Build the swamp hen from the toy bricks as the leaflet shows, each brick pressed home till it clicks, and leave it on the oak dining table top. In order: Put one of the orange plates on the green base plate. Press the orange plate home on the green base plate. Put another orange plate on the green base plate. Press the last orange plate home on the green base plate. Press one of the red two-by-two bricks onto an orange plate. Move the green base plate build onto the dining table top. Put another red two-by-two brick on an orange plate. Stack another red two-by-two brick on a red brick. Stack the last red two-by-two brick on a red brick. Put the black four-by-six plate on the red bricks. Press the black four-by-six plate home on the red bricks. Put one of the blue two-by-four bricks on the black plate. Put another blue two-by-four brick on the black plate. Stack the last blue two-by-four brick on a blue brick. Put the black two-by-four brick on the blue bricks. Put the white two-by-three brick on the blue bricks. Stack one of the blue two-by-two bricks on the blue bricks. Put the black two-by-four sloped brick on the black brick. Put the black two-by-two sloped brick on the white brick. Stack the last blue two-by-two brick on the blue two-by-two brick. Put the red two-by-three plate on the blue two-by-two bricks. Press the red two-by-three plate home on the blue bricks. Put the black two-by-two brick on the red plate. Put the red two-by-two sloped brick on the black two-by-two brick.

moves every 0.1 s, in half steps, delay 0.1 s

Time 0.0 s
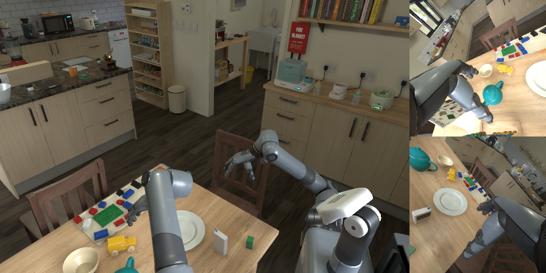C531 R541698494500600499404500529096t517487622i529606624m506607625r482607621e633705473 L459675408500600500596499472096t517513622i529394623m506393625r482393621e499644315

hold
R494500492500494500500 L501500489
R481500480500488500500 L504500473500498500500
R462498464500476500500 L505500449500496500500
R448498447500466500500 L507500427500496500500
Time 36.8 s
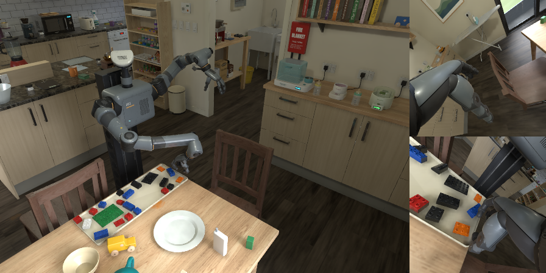C531 R466761579500600500423500564024t517519608i526574609m506544575r487540567e403695558 L516668669500600500409500541096t517513622i529394623m506393625r482393621e455649754

R500512500i499495500
R500516500i499495500
R500516500t500502500i499495500
R500514500i499495500
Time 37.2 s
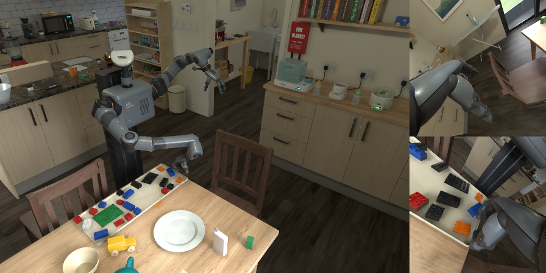C531 R466764579500600500423500564016t517524608i526568609m506544575r487540567e403696559 L516668669500600500409500541096t517513622i529394623m506393625r482393621e455649754

R499514498t500502500i500494500
R495520494500502500500t500503500i500494500
R492524491502506499500t500504500i500494500
R491524489502506499500t500504500i500494500
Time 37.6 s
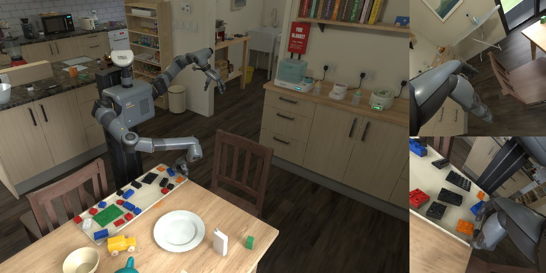C531 R466768578500600500424500565010t517526608i525561609m506544575r487540567e403697560 L516668669500600500409500541096t517513622i529394623m506393625r482393621e455649754

R492524491500506500500t500504500i500494500e495504497
R495522494t500503500i500494500
R499518498t500503499i500494499
R498516501t500504499
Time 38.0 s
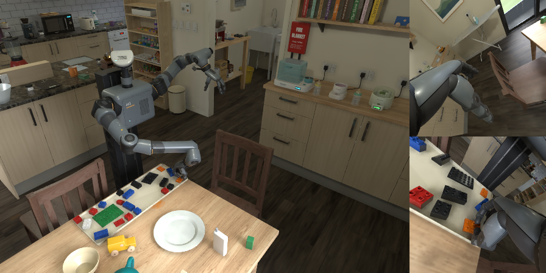C531 R464772577500600500426500567002t517531608i525554610m506544575r487540567e402699559 L516668669500600500409500541096t517513622i529394623m506393625r482393621e455649754

R500514500t500505500
R500510500i500499500
Rt500504501
Rt500503501
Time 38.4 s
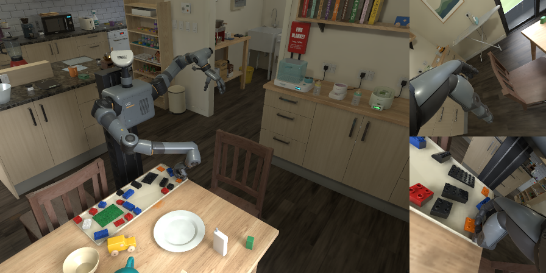C531 R464774577500600500426500567000t518536607i524550608m506544575r487540567e402700560 L516668669500600500409500541096t517513622i529394623m506393625r482393621e455649754

Rt500503501
R499508498t500503501
R498506494t500503501
R494504489t500503501
R491506486t500503501
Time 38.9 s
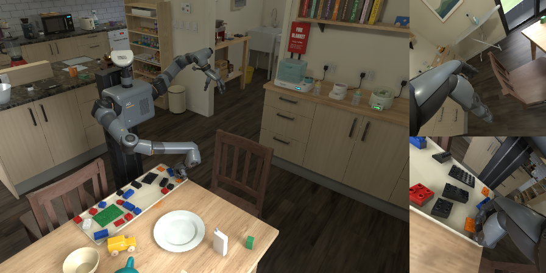C531 R464774576500600500426500567000t517539607i524551608m506544575r487540567e402700560 L516668669500600500409500541096t517513622i529394623m506393625r482393621e455649754

R493506485t501503498i500496498m500500499r500500499
R494506489t502511493i499488492m500500497r500500497
R498502494t504519488i499481486
R499488498t505520487i499481485m500500497r500500497
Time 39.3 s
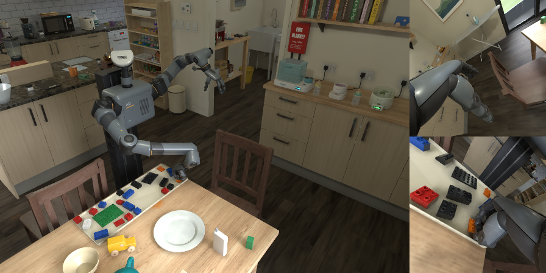C531 R463774574500600500426500567000t516541606i524549608m506544573r487540565e401700559 L516668669500600500409500541096t517513622i529394623m506393625r482393621e455649754

R501470502m500500497r500500498
R506452511500494500500t505509495i500493492m500500499r500500499
R510444518500490500500t502491502i501512501m500500502r500500502
R508454519500490500500t501479503i502522502m500500504r500500504
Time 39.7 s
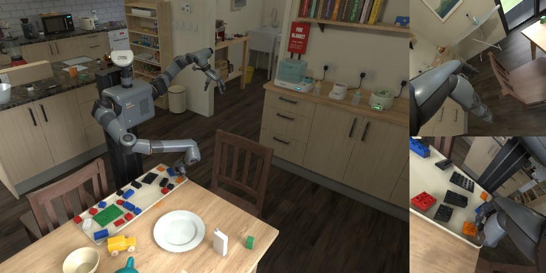C531 R464767575500600500424500565000t515543605i524548606m506544571r487540563e401698557 L516668669500600500409500541096t517513622i529394623m506393625r482393621e455649754

R506470513500492500500t500477502i502524502m500500504
R504484507t501482502
Rt502491500
hold
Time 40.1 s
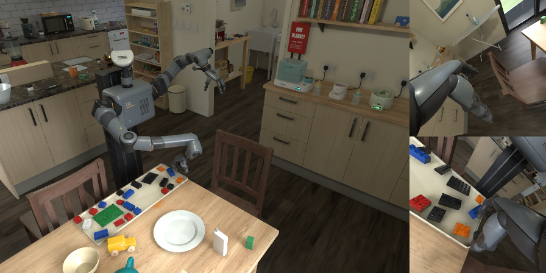C531 R465761578500600500421500562021t516521608i526572608m506544575r487540567e402695557 L516668669500600500409500541096t517513622i529394623m506393625r482393621e455649754

hold
R500506500t500503500i500498500
R500514500t500505500i500496500e505498503
R499516498i500496500
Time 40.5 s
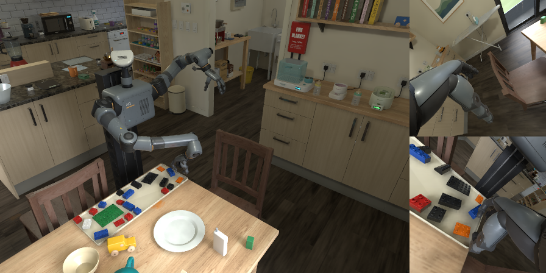C531 R465762578500600500421500562022t517520607i526573608m506544575r487540567e402695558 L516668669500600500409500541096t517513622i529394623m506393625r482393621e455649754

R500514500t500503500i500496500
R500514500t500502500i500496500
R500516500i500496500
R498526494500504500500t500502500i500496500
